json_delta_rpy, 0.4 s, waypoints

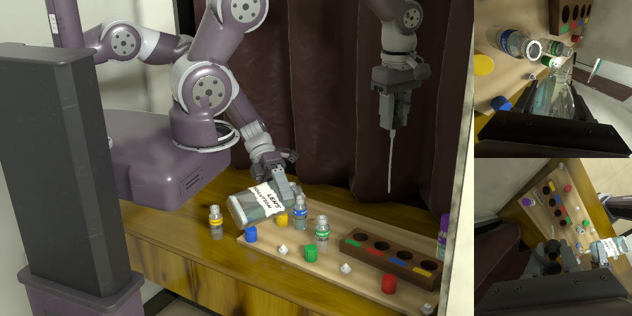R 359 -483 340, -1 1 -100, -81 58 1, 30. L 292 -246 123, -56 -61 -56, -33 -46 82, 56. Base. Camera -734 -704 770, 79 44 -42, 46 -88 -6

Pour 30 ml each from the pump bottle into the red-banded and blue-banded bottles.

{"right": {"position": {"x": -0.1, "y": -0.2, "z": 0.0}, "grip": 0.25}, "left": {"position": {"x": -46.0, "y": -55.9, "z": 7.4}, "rotation": {"roll": -0.5, "pitch": -0.3, "yaw": -0.6}, "grip": 0.49}}
